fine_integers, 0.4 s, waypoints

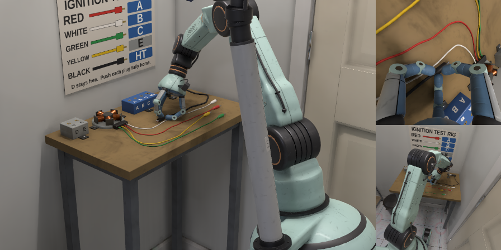R 477 -59 806, -5 54 -84, 83 49 27, 12, tips 0 -16 130, 14 7 131, -9 6 132. Base. Camera -608 1129 1480, 58 -71 -40, -77 -64 1
47708,-5855,80568,-12784,-24348,-6832,1234,0,-1580,12974,1384,749,13059,-945,559,13227,0,0,0

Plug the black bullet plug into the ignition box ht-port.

47726,-6038,81153,-12782,-24328,-6864,637,0,-1564,13079,1069,637,13014,-631,341,12999,-12,5,0
